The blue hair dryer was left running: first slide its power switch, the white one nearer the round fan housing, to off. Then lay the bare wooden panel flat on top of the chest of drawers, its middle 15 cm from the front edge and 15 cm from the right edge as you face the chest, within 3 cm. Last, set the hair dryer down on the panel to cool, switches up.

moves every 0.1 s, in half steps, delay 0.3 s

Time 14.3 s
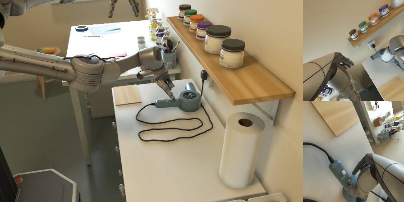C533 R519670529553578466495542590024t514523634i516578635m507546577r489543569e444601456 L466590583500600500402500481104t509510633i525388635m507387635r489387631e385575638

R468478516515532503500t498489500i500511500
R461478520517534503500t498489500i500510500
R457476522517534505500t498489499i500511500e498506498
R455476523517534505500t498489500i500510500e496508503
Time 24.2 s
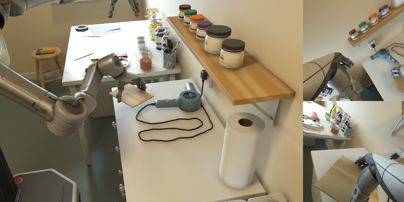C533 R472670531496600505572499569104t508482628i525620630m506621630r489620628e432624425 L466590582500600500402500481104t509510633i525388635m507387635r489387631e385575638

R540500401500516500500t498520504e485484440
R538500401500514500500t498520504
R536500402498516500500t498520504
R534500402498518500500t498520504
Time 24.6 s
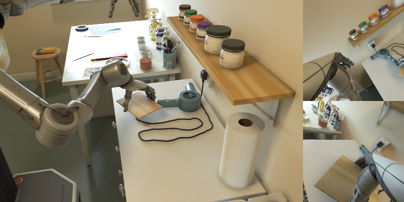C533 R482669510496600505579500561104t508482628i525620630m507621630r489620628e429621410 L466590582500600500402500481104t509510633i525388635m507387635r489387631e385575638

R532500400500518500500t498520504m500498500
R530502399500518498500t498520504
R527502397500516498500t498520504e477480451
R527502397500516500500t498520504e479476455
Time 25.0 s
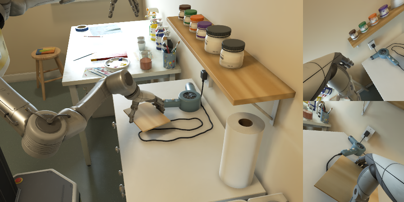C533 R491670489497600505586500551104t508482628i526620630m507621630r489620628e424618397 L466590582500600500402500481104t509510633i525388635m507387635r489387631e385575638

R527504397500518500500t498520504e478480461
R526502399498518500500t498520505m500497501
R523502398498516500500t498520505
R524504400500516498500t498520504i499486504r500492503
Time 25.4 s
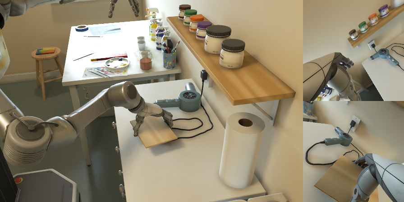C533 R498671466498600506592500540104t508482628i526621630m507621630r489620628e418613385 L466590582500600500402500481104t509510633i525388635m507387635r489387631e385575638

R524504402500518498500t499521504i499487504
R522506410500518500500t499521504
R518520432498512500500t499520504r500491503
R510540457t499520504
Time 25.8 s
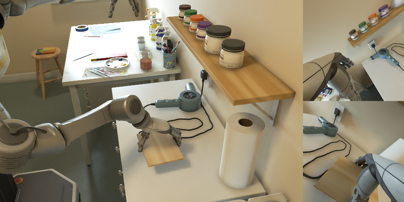C533 R504672444498600506596500527104t508481628i526620630m507620630r489619628e412609377 L466590582500600500402500481104t509510633i525388635m507387635r489387631e385575638

R503544481t499520504
R497540496t499520504r499490503
R496528503t499520504
R498514500t499520504r500490503
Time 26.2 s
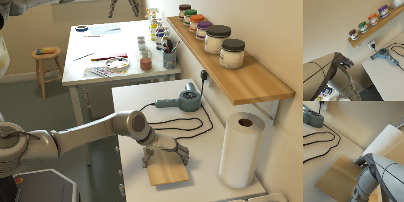C533 R508677429498600506598500519104t508482628i525621630m507621630r489619629e410610374 L466590582500600500402500481104t509510633i525388635m507387635r489387631e385575638

R498504500t499520504
R496504501500502500500t499520504
Rt499520505
R498502500500500502500t499520505r500489503
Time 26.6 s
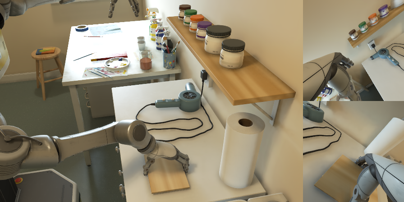C533 R508683428499600505598500519104t508482628i525621630m507621630r489619629e409613376 L466590582500600500402500481104t509510633i525388635m507387635r489387631e385575638

Rt499520505m499497501
Rt499521505r500490503
R498498500500500500500t499522505m499498501
Rt499522505
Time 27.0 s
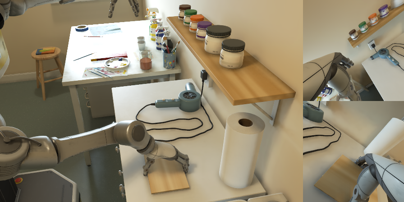C533 R508684428500600506598499519104t508481628i525620630m507621630r489619629e408614376 L466590582500600500402500481104t509510633i525388635m507387635r489387631e385575638

Rt499522504
Rt499522504
R498496500500500500500t499522504
Rt499521504r500489503
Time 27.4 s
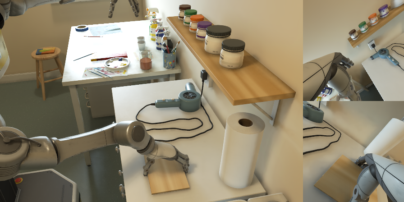C533 R509684428501600506598498519104t508481628i525620630m507620630r489618629e408614376 L466590582500600500402500481104t509510633i525388635m507387635r489387631e385575638

Rt499521504i500486504
Rt499521504
Rt499520504i500487504
Rt499509502i500494502m500499500r500495502
R498498500t500499500i499500500m500501500r500501500
Ri500501500
Rt500499499m500501499r500500499
Rt500499499i500500499r500500499
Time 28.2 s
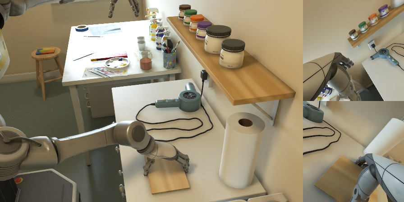C533 R509683428500600506598498519104t508482628i525621630m507621630r489620629e408614376 L466590582500600500402500481104t509510633i525388635m507387635r489387631e385575638

Rt500499499i500501498m500502498r500501499
Rt499494498i500505496m500505496r500505496
Rt499494498i500506496m500505496r500508494
Rm500504498r500507494
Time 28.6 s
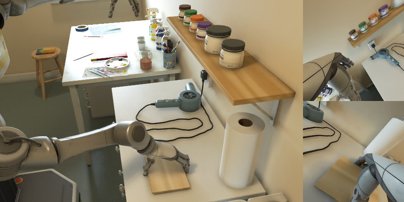C533 R509683428500600506598498519104t508480627i525622629m507623629r489621628e408614376 L466590582500600500402500481104t509510633i525388635m507387635r489387631e385575638

hold
R496486501500500502500
R496466503
R496442513500502502500
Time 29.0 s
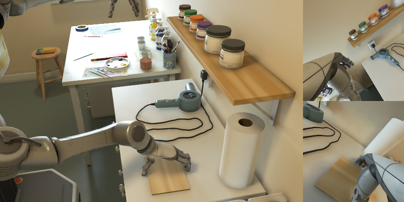C533 R509683428500600506598498519104t507475626i525628625m507628625r489628623e408614376 L466590582500600500402500481104t509510633i525388635m507387635r489387631e385575638

R497420527
R494424544504508499500
R493444560512518498500
R492456577516524497500
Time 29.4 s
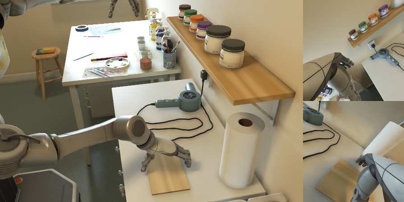C533 R508677429499600506598500518104t507475626i525628625m507629625r489629621e409610375 L466590582500600500402500481104t509510633i525388635m507387635r489387631e385575638

R490456587516524497500
R491456593514524497500e529526545
R493458595514522497500
R498462596514522497500
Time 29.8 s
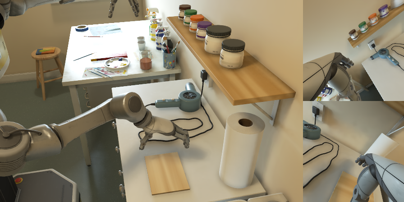C533 R507664442502599513600497506104t507475626i525628625m507629625r489629621e411611377 L466590582500600500402500481104t509510633i525388635m507387635r489387631e385575638

R502468597514524497500
R508476598514522497500
R515482599514520497500e541524588
R521490600512518498500e540518592
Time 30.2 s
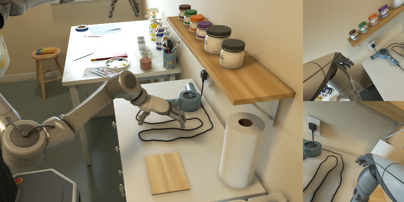C533 R507655463507597523599496488104t507475626i525628625m507629625r489629621e417617388 L466590582500600500402500481104t509510633i525388635m507387635r489387631e385575638

R525498599510516498500e537516599
R530504596510516498500e531514602
R534510593509516496500e527510603
R537514591509514496500e524504605
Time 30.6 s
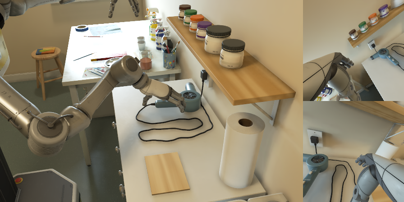C533 R510651485513594531596497472104t507475626i525628625m507629625r489629621e425623406 L466590582500600500402500481104t509510633i525388635m507387635r489387631e385575638

R541516590509514496500e520496608
R541516590507514497500e517490611
R539518590507514497500e513484614
R533514577507512497500
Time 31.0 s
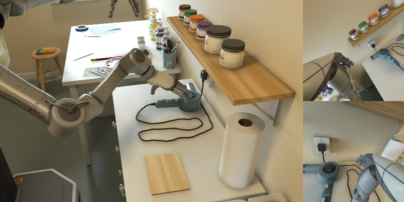C533 R518653506517592536592498461104t507475626i525628625m507629625r489629621e431625428 L466590582500600500402500481104t509510633i525388635m507387635r489387631e385575638

R525510558507510497500
R516506532
hold
hold
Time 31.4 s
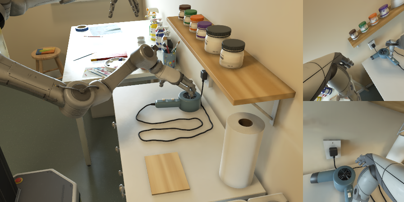C533 R527657526522589539588500452104t507475626i525628625m507629625r489629621e434622451 L466590583500600500402500481104t509510633i525388635m507387635r489387631e385575638

hold
R500500498t500499500m500499500r500499500
R510504498500498500500t500503501i500496503m500496503r500496503
R524510498502494500500t500510504i500495502m500497501r500496503
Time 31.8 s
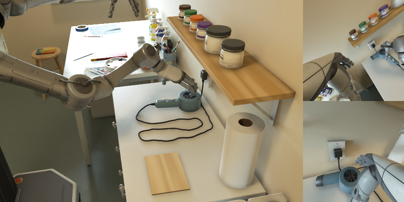C533 R529658530524588540586500450104t507475626i525628625m507629625r489629621e434621457 L466590582500600500402500481104t509510633i525388635m507387635r489387631e385575638

R538518497502488500500t500501500i500499501m500499501r500500501
R546526495500484500500t500501500i500499500m500499500r500499501
R542530494500488500500t499514504i499492504m500495502r500499501
R528532495502494500500t500499499i500499501m500499501
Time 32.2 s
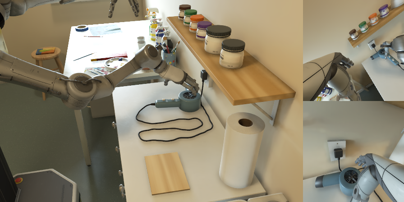C533 R532659531523588541587500452104t507478627i525625627m507626627r489626623e435620458 L466590583500600500402500481104t509510633i525388635m507387635r489387631e385575638

R513532495t499505502i500498501m500499501
R505532495500500498500t499492497i500504499m500502500
R501526496500500498500
R500518498
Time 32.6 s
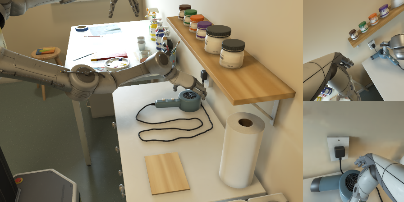C533 R541666531518588543591501460104t508486630i525620629m507623628r489625624e435615466 L466590582500600500402500481104t509510633i525388635m507387635r489387631e385575638

R497508496
hold
hold
Ri500496502m500498501r500497502
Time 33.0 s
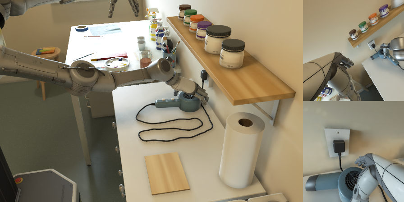C533 R543673531519588543592500460104t507479627i525624628m507624628r489625625e434614473 L466590582500600500402500481104t509510633i525388635m507387635r489387631e385575638

Rt500504501i500493504m500495503r500494504
Rt501507504i500490506m500492506r500491505
Rt501510505i500489505m500490506r500489505
Rt501507504i500489503m500489504r500489503
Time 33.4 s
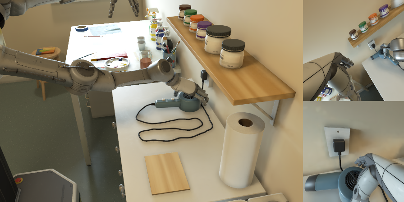C533 R543673531519588543592500460104t507478627i525622629m507623629r489623626e434614473 L466590582500600500402500481104t509510633i525388635m507387635r489387631e385575638

Rt500501500i500489501m500489501r500489501
Rt498486493i500491500m500489500r500490500
R495498495t498485493m500490500r500495500
Rt499495498i500499500m500499500r500495500
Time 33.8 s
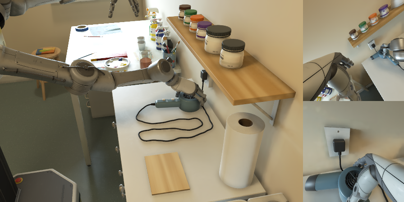C533 R543673531519588543592500460104t508487632i524608635m507611635r489610631e434614473 L466590582500600500402500481104t509510633i525388635m507387635r489387631e385575638

Rt501521507i500495501m500499500r500496500
Rt501538509i500486501m500495500
Rt502550504i499477500m500489500r500493501
Rt501547501i499474499m500485500r500491501
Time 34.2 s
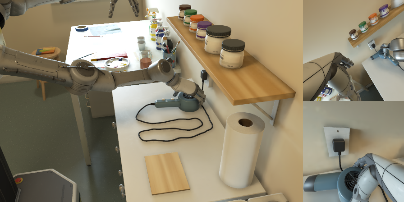C533 R543673530519588543592500460104t507476627i524601635m507603635r489601631e434614473 L466590582500600500402500481104t509510633i525388635m507387635r489387631e385575638

Rt501549501i498468496m500479498
Rt501550501
Rt501550501
Rt501551501m499481498r500492500
Rt501551501i497469497
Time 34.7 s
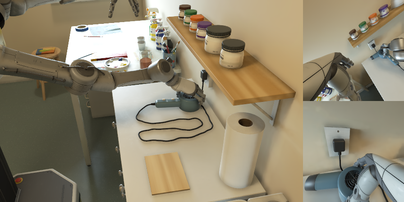C533 R543673530519588543592500460094t509491632i526598636m507603635r489601631e434614473 L466590582500600500402500481104t509510633i525388635m507387635r489387631e385575638

Rt501551501
R491492496t501551501r500491500
R487484494t501551501
R480472494t501551501
R472458493t501551501
R455444486t501551501e507516431
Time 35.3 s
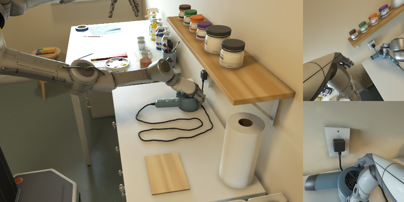C533 R542673530519588543591500460094t509491633i525598635m506602635r489601631e434615472 L466590583500600500402500481104t509510633i525388635m507387635r489387631e385575638

R437428477t500551501e504520414
R434430464500502502500t500551501e499520421
R446444453500508502500t500551501e494518438
R463462454502520502500t500551501r501491500e494512467
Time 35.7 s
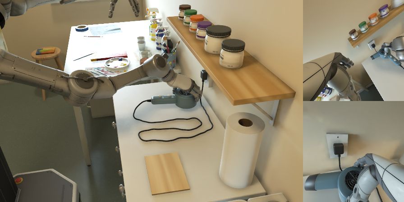C533 R537666529520588543591499459094t509491633i525598635m506602635r489601631e435619459 L466590582500600500402500481104t509510633i525388635m507387635r489387631e385575638

R476478462502530502500t500551501e493510495
R482484461500536502500t500550501e495508507
R481486451500538502500t500550501e494510503
R479482441500538502500t499550501e493508497
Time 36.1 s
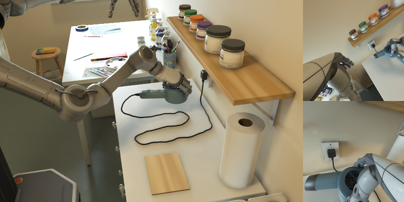C533 R525655520523588542588500452094t509491633i525598635m506602635r489601631e433625444 L466590582500600500402500481104t509510633i525388635m507387635r489387631e385575638

R478482437500538500500t499550501m500481498
R478482439500538500500t499550501
R481484441500538502500t499550501
R481484443498538502500t499550501
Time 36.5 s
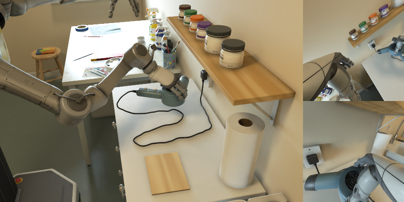C533 R522652509533588534571500430094t509490633i525598635m506602635r489601631e431628443 L466590583500600500402500481104t509510633i525388635m507387635r489387631e385575638

R481484443498538502500t499550501
R479484445500540500500t499550501e501498506
R481486444500540500500t498550501
R483488444500538502500t498550501
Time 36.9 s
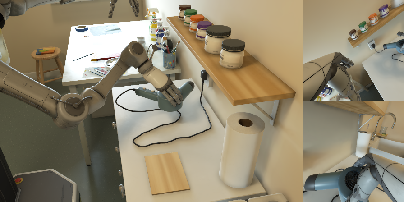C533 R518649496541588523549500413094t509490633i525598635m506602635r489601631e429630442 L466590582500600500402500481104t509510633i525388635m507387635r489387631e385575638

R484488446500538502500t498550501e494506523
R485488442500536500500t498550501e475528550
R483490432500532500500t498550501e461540562
R481496418500526500500t498550501e464536537
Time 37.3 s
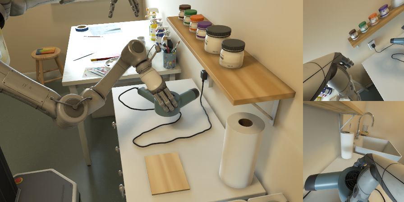C533 R515647483546588511522500402094t509490633i525598635m506602635r489601631e428631443 L466590582500600500402500481104t509510633i525388635m507387635r489387631e385575638

R480498402498520500500t498549501e473528497
R480502392498514500500t498549501e480524467
R483506387500514500500t497549501
R485506389500514500500t497549501e482518461
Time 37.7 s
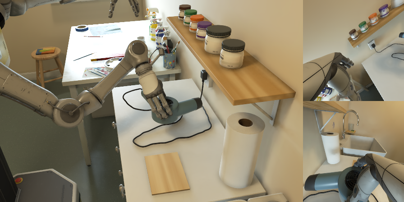C533 R512646468547588500499501400094t509490633i525598635m506602635r489601631e421638451 L466590583500600500402500481104t509510633i525388635m507387635r489387631e385575638

R486506393500514500500t497549501e482516469
R485516401500512500500t497549501e480516481
R489528410500512500500t497549501e479516486
R493546430t497549501
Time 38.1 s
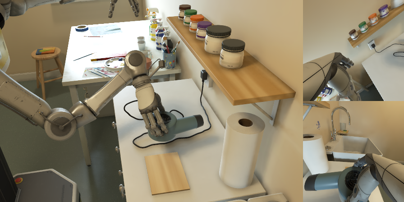C533 R508647444547588495488501401094t509490633i525598635m506602635r489601631e417644442 L466590582500600500402500481104t509510633i525388635m507387635r489387631e385575638

R497564450498504498500t497549501
R498570468t496549501r501491500
R500566480t496549501
R498552490t496549501m501481498
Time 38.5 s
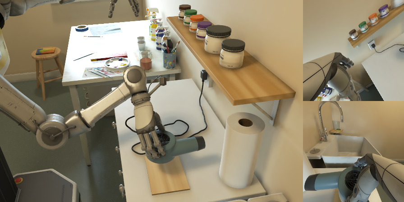C533 R507654425546589492481501402094t509490633i525598636m506602635r489601631e411648437 L466590582500600500402500481104t509510633i525388635m507387635r489387631e385575638

R497532496502500500500t496549501
R496518501t496549501
R498510502t496548501
R498504502t496548501
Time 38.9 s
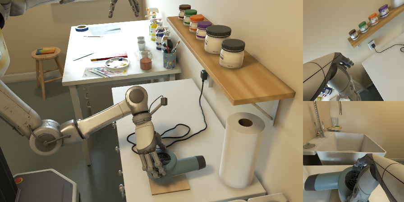C533 R507669420546588490480500402094t509490633i525598636m507602635r489601631e406651435 L466590582500600500402500481104t509510633i525388635m507387635r489387631e385575638

R498502500t496548501
Rt496548501
Rt496548501
R498496498t496548501
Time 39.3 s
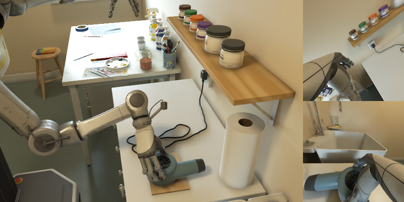C533 R507672420546588491480500402094t509490633i525598636m507602635r489601631e406652436 L466590582500600500402500481104t509510633i525388635m507387635r489387631e385575638

Rt496548501
Rt496548501
Rt496548501
Rt496548502m499481499
R498500500t497526504i498482500m500489500r501495500
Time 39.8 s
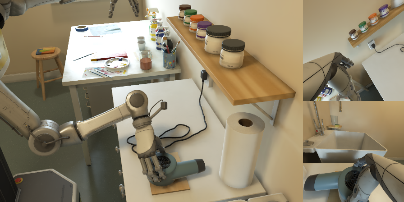C533 R507672420546588491480500402094t509490633i525598636m508602635r489601631e406652436 L466590582500600500402500481104t509510633i525388635m507387635r489387631e385575638

Rt500502500i500498500m500499500r500499500
Rt500500499i500501500m500501500r500501500
Rm500501500
Rt500500499i500501500m500501500r500501500
Rt500499500i500501500m500501500r500501500
R498498498t499495498i500504500m500504500r500505500
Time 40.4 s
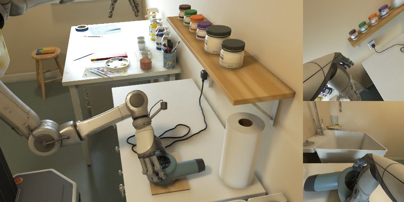C533 R507672420546588491480501402097t509489632i526600635m507604635r489602631e406652436 L466590582500600500402500481104t509510633i525388635m507387635r489387631e385575638

Rt499491496i499508501m500511499r500509500
Rt499490496i499516497m500514496r499515497
Ri499514495m499510496r499513496
Rt500498499i500510495
Rt500501500i500509496
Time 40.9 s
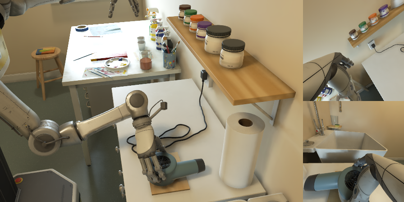C533 R507672420546588491480501402104t508483629i526606636m507609635r489608631e406652436 L466590582500600500402500481104t509510633i525388635m507387635r489387631e385575638

R498490498t500502500m500501500
R496472499t500503501
R493450495
R491428483t500503501
